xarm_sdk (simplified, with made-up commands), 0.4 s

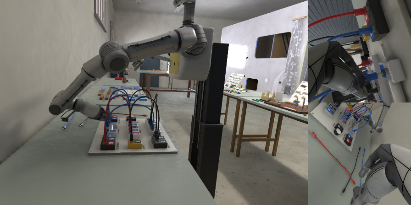R 313 -538 324, 41 -11 -91, 26 97 0, 12, tips 16 30 122, 18 71 124, 7 47 80, -11 43 71. L 483 167 99, -68 -57 -46, 65 -76 -3, 0, tips 18 -43 122, 20 -56 124, 7 -48 68, -11 -46 60. Base. Camera 418 1174 400, -16 -97 -20, -99 15 5
right.set_servo_cartesian([313.1, -537.9, 324.3, -180.0, 24.8, 165.0])
right.set_gripper_position(102)
right.move_thumb(16.4, 30.4, 122.0)
right.move_index(17.8, 70.9, 123.6)
right.move_middle(7.1, 47.3, 79.9)
right.move_ring(-10.6, 43.5, 71.1)
left.set_servo_cartesian([482.7, 166.7, 99.1, -176.4, 62.3, 44.0])
left.set_gripper_position(0)
left.move_thumb(18.4, -43.1, 122.2)
left.move_index(19.7, -56.3, 123.6)
left.move_middle(6.8, -48.2, 68.1)
left.move_ring(-10.8, -46.4, 59.9)
base.move(0.0, 0.0, 0.0)

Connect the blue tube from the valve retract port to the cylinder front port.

right.set_servo_cartesian([313.1, -537.9, 324.2, -180.0, 24.8, 165.0])
right.set_gripper_position(99)
right.move_thumb(16.7, 29.8, 122.2)
right.move_index(17.8, 71.0, 123.5)
right.move_middle(7.0, 47.4, 80.1)
right.move_ring(-10.6, 43.8, 70.9)
left.set_servo_cartesian([483.2, 166.3, 95.8, -176.4, 62.3, 44.0])
left.move_thumb(22.2, -69.3, 108.9)
left.move_index(25.1, -32.7, 107.0)
left.move_middle(6.7, -48.3, 68.0)
left.move_ring(-10.8, -46.5, 59.8)
base.move(-0.1, 0.0, 0.0)
